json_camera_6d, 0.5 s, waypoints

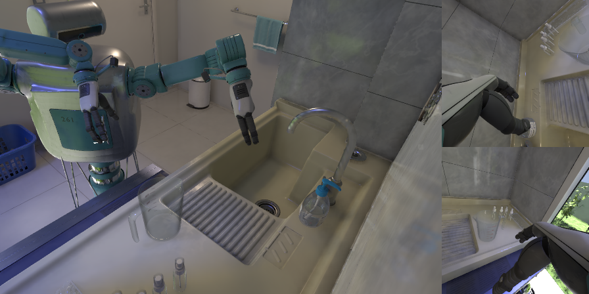R -332 -60 829, 33 76 55, -2 59 -81, 96, tips 15 -12 123, 21 106 124, 4 106 125. L 74 -38 757, 26 75 61, -11 -60 79, 53, tips 15 -15 124, 21 -81 125, 4 -84 125. Camera 687, 8 -80 -59
{"right": {"position": [-0.332, -0.060, 0.829], "rotation": [0.942, -0.262, -0.209, -0.016, 0.589, -0.808], "gripper": 0.096, "thumb": [0.015, -0.012, 0.123], "index": [0.021, 0.106, 0.124], "middle": [0.004, 0.106, 0.125]}, "left": {"position": [0.074, -0.038, 0.757], "rotation": [-0.959, 0.275, 0.071, -0.114, -0.602, 0.790], "gripper": 0.053, "thumb": [0.015, -0.015, 0.124], "index": [0.021, -0.081, 0.125], "middle": [0.004, -0.084, 0.125]}}

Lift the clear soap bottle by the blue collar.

{"right": {"position": [-0.316, 0.035, 0.875], "rotation": [0.616, -0.571, -0.542, -0.180, 0.568, -0.803], "gripper": 0.096, "thumb": [0.015, -0.012, 0.123], "index": [0.021, 0.106, 0.124], "middle": [0.004, 0.106, 0.125]}, "left": {"position": [0.213, 0.078, 0.762], "rotation": [-0.755, 0.573, 0.317, -0.118, -0.595, 0.795], "gripper": 0.059, "thumb": [0.015, -0.010, 0.124], "index": [0.021, -0.084, 0.126], "middle": [0.004, -0.083, 0.125]}}
